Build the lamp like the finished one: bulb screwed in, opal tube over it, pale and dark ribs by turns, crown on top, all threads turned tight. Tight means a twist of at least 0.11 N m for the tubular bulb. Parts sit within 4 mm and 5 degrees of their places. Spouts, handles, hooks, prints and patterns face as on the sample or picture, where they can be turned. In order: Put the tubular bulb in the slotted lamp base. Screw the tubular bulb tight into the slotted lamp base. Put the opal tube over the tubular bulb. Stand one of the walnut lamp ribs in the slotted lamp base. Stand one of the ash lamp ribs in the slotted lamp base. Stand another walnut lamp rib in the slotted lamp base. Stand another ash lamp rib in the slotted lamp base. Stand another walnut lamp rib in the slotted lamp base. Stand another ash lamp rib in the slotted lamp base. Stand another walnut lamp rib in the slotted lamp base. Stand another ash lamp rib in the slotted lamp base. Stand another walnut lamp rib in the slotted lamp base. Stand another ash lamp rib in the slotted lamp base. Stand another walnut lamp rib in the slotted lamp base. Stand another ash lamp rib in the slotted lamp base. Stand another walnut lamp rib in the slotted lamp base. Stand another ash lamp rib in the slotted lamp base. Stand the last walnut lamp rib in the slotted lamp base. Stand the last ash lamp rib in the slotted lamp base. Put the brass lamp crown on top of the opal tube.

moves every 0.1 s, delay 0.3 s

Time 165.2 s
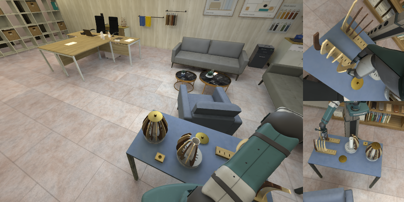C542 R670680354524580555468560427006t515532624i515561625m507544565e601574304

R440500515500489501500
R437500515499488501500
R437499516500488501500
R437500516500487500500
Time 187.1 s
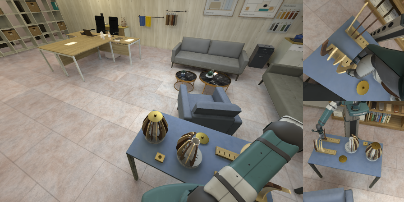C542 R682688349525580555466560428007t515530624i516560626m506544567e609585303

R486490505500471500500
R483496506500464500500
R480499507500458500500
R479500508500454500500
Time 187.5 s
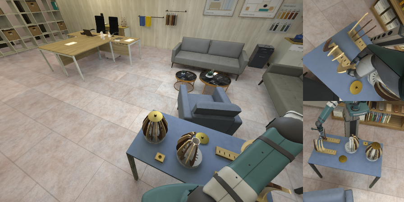C542 R679678350515580558481560423007t515530624i516560626m506544564e606578301

R478500509500452500500
R478500509500452500500
R477500510500452500500
R476500511500451500500
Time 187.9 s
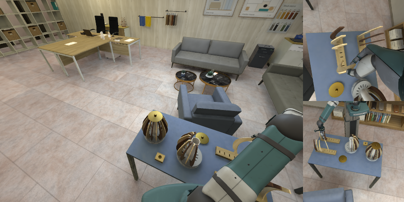C542 R670677353480580557527560425007t515530624i516560626m506544563e604575301

R476500512500450500500
R475500512500450500500
R474500512500449500500
R473499512500449500500
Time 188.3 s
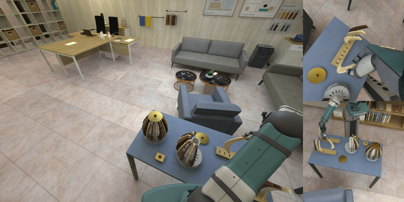C542 R659677356448580530569560460007t515530624i516560626m506544563e602574304

R473499512500448500500
R472500511500448500500
R471500511500447500500
R470499511500447500500
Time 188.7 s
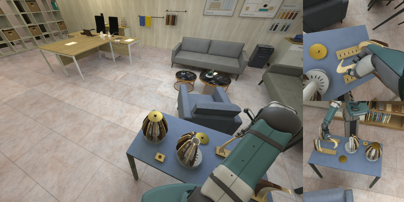C542 R648677359441580487578560517007t515530624i516560626m506544563e598574308

R469499510500447500500
R469500508500446500500
R469500508500446500500
R469500507499446501500
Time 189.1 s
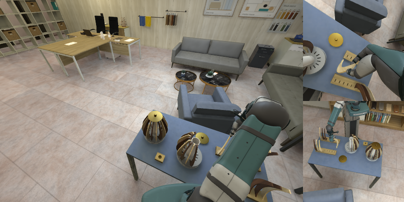C542 R637677363467580450545560567007t515530624i516560626m506544563e592572313

R469500506499447500500
R469500505500447500500
R470499504500447500500
R471500503500447500500
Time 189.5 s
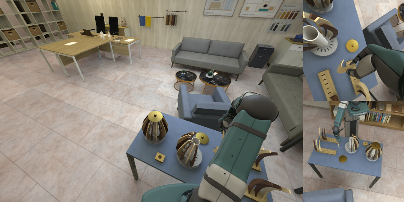C542 R625677366512580441485560578007t515530624i516560626m506544563e584568316

R472500503500447500500
R472500503499448500500
R473500502499448500500
R474500502500449500500
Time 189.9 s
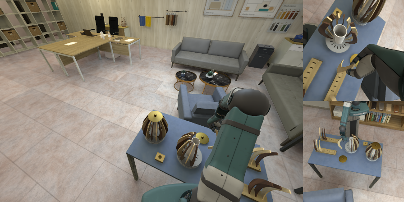C542 R614677369550580466434560546007t515530624i516560626m506544563e575563316

R475499503500450500500
R477500502499452500500
R478502500499457500500
R480505496500464500500
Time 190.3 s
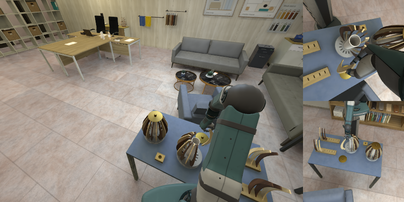C542 R603677371560580510421560488007t515530624i516560626m506544563e567558314

R481508492500473500500
R482511488500480500500
R487509489500488500500
R492506492500495500500
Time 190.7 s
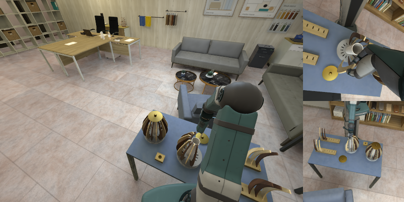C542 R593678373543580543443560444007t515530624i516560626m506544563e563554312

hold
hold
R501500500500500500500
hold
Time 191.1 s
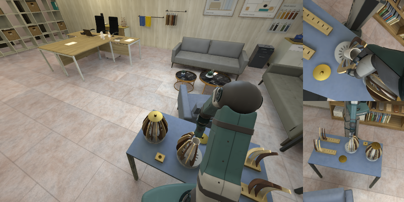C542 R587682369534580550456560434007t515530624i516560626m506544563e561553312

R500500500m499497500
hold
hold
Rm500498500
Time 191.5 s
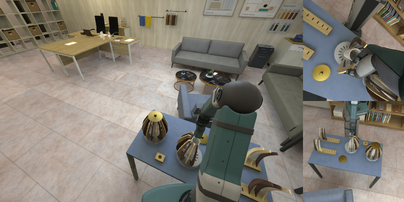C542 R587682368533580550456560434007t515530624i516560626m506544563e561553312

hold
hold
hold
hold
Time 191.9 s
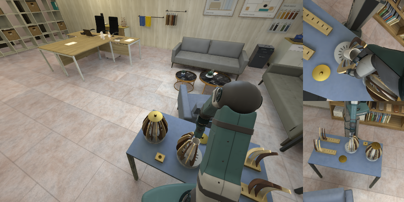C542 R587682368533580550456560434005t515530624i516560626m506541564e561553312

hold
hold
hold
hold
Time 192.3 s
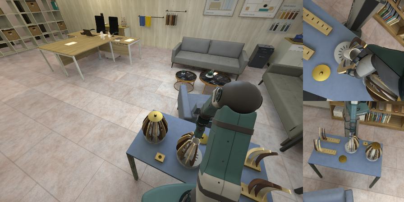C542 R587682368533580550456560434005t515530624i516560626m506540564e561553312

hold
R500501499
R500502499
R500503498
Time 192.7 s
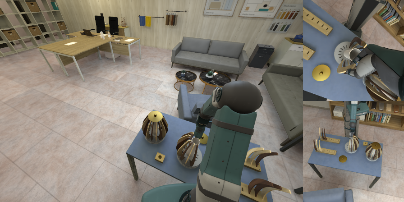C542 R587682368533580550456560434005t515530624i516560626m506540564e561553312

R500503498
R500503498500501500500
R500503498
R500503498
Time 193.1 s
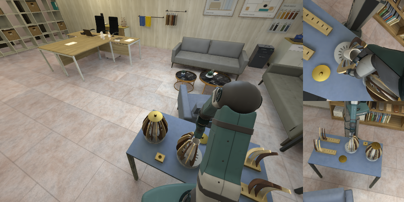C542 R587683368533580550456560434005t515530624i516560626m506540564e561554312

R500502498
R499502498500501500500
R499502498
R499503499
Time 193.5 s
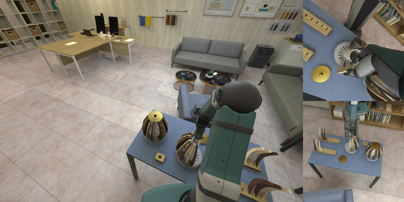C542 R587684367534580550455560434005t515530624i516560626m506540564e561554312

hold
R500502500
R500502500
R501503500
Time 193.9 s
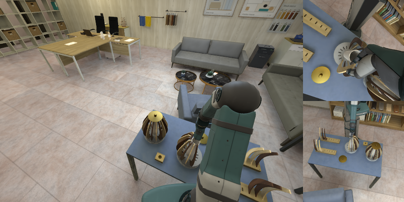C542 R587685367534580550454560434005t515530624i516560626m506540564e561554313

R502503502
R502503504
R503503504
R503503504500499500500
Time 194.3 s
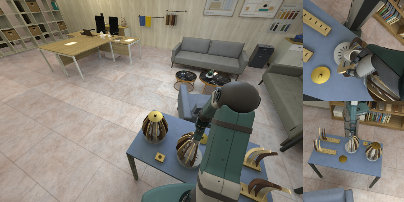C542 R587686367534580550455560434005t515530624i516560626m506540564e562555313

R503503504
R501504504500499500500
R500504504500499500500
R500504503
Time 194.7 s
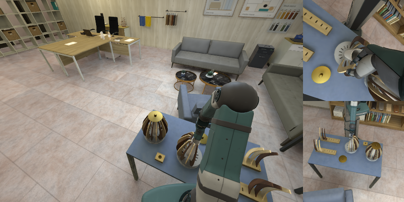C542 R588687368534580550455560434005t515530624i516560626m506540564e562556315

hold
R500501500
hold
hold
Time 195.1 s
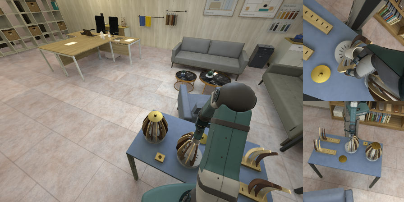C542 R588689370533580550456560433005t515530624i516560626m506540564e563558317

R500499500t501509498i502491498
R500498500t500502500i500498500
R500496500t500498500i500501500
R499495499t500496500i499503500
R499493497t500494500i499509499m500500501
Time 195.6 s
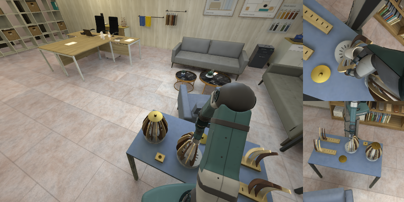C542 R588689370533580550456560433005t515530624i516560626m506540564e563558317

R498489495500501500500t500494500i499509499m500501503
R497482490500506500500t500498500i500506499m500503506
R497476483500512500500t500501500i500502500m501501506
R499476479500519500500m500501504
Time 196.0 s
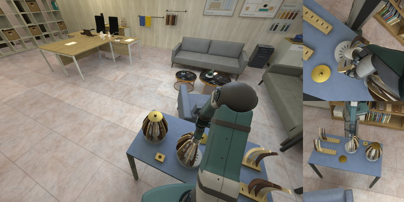C542 R588687369534580550456560434013t515525624i515566626m506540564e562557315

R501480476500525500500t500501500i500499500m500500503
R505488476500533500500
R508495475500540500500m500500502
R511499475499544500500m500501502
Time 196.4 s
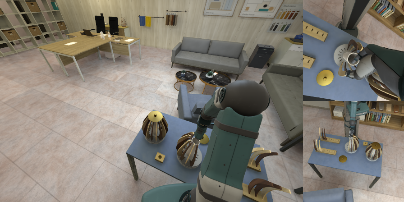C542 R587678362543580542443560444016t515525624i515570626m506542570e560550308

R512500475499546500500
R514500475500547500500
R514500475500548500500m500501501
R515500476500550500500m500501501
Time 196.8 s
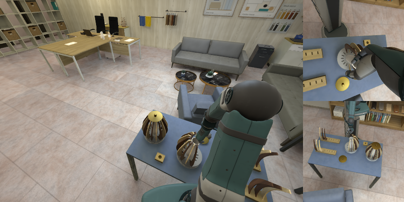C542 R592675350559580511422560485016t515525624i515570625m506542572e560547302

R517500477500550500500m500501501
R519500477500551500500m500501501
R520500477500552500500
R521500477500553500500
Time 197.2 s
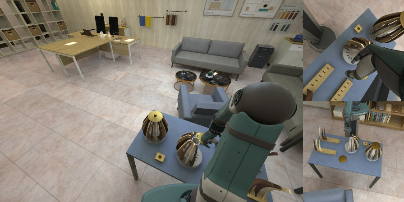C542 R597675338552580470431560540016t515525624i515570625m506543573e564546299

R522500476500554500500
R523500476500554500500
R524500476500554500500
R525500476500554500500
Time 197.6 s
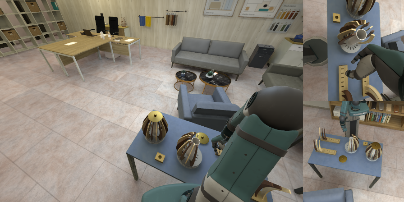C542 R605675327517580442477560577017t515525624i515570625m506543574e570546295

R525500476500554500500
R526500476500555500500
R526500476500554500500
R525500476500553500500
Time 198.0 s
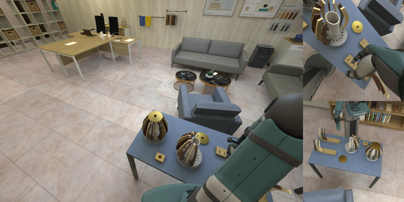C542 R613675317471580447538560570017t515525624i515570625m506543574e577547289

R525500476500553499500
R525500477500552499500
R525499478500551499500
R525500479500550500500
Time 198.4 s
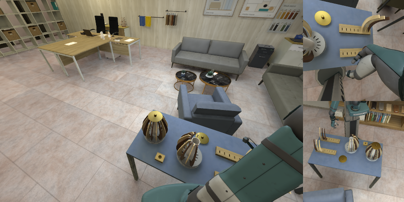C542 R623675308442579483576561521017t515525624i515570625m506543574e582547283

R525500480500549500500
R525500482500548500500
R524500483500547500500
R525500484500546500500
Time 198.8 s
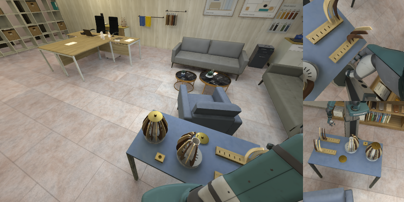C542 R634675300446580527571560464017t515525624i515569625m506543574e586548277

R525500485500545499500
R526503487500544499500
R527507490500543500500
R527514494500539500500
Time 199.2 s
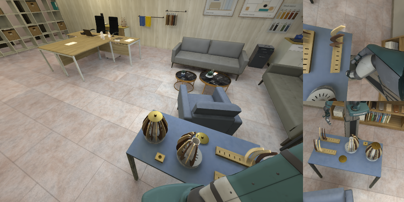C542 R645675294475580555532560427017t515525624i515569625m506543574e589549273

R526521499500534500500
R524527505500526500500
R521531508500519500500
R515529509500512499500
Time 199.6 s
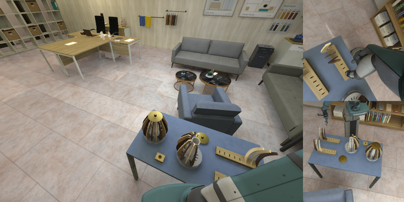C542 R658680291510580559486560421017t515525624i515569625m506543574e594553272

R510524509500507499500
R505516507
R503510504
hold
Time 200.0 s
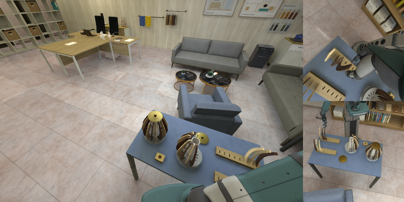C542 R666692294524580555467560427017t515525624i515569625m506543574e604563275

R500501500
hold
hold
R500500500t500505500i500495500
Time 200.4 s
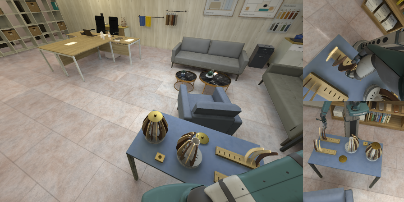C542 R668695295525580555466560428017t515525624i515569625m506543574e608566277

hold
Rt500505500i500495500
Rt500504500i501494500
Rt500504500
Rt500504500
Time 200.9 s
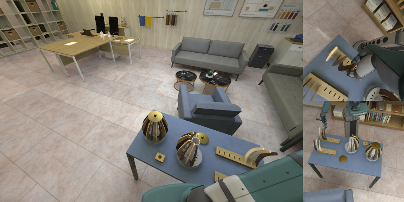C542 R668695295526580555466560428012t515528624i515566626m506543574e608566277

Rt500504499i500496499
Rt501509497i501491497m500500497
Rt501513495i502487495
R500498500m500500497
R500495500t501514496i502487496m500500497
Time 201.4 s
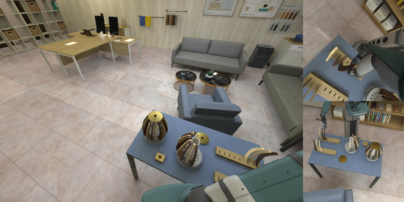C542 R668695295526580555466560428007t515531625i516563626m506543574e608566277

R500491500m500500497
R500488500m500500497
R500484500
R500481501m500500497
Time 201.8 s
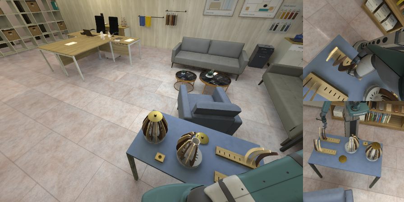C542 R668694295526580555466560428006t516532624i516561625m506544570e607566277

R498477502500497500500
R497473503500494500500
R495475505500488500500m500500497
R493480508500482500500
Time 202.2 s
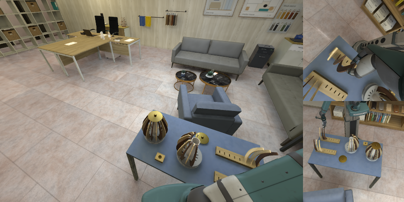C542 R668687295525580555467560428006t515532624i516562625m506544567e604562276

R490489513500474500500
R488496516500467500500m500501499
R486500519500462501500
R484500521500458500500
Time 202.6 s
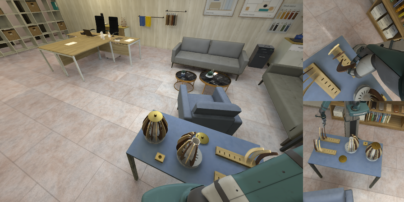C542 R665677298514580559482560422006t515532624i516562625m507544564e598557276

R483500523500455500500
R483500523500455500500
R483500524500454500500
R483500525500453500500
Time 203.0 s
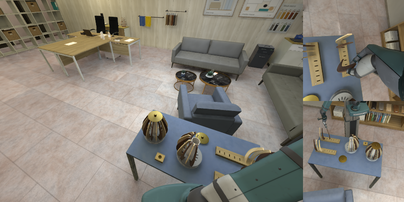C542 R657677306480580557527560425006t515532624i516562625m507545563e597556278

R482499525500453500500
R481499525500453500500
R480500526500452500500
R479500526500451500500
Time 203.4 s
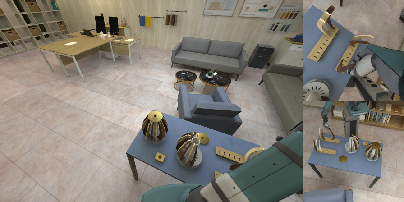C542 R649677316449580531568560458006t515532624i516562625m507545563e595556283

R479500526500451500500
R478499526500450500500
R477500526500450500500
R476500525500450500500
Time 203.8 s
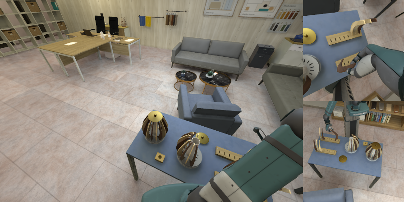C542 R640677325440580491579560513006t515532624i516562625m507545563e593557290

R476500524500450500500
R475500524500449500500
R475500523500449500500
R475500522500450500500
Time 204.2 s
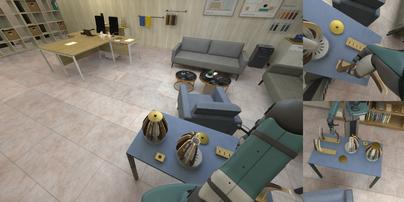C542 R631677334462580453550560562006t515532624i516562625m507545563e589558297

R475500521500450500500
R475499520500450500500
R475499520500450500500
R475500519500451500500
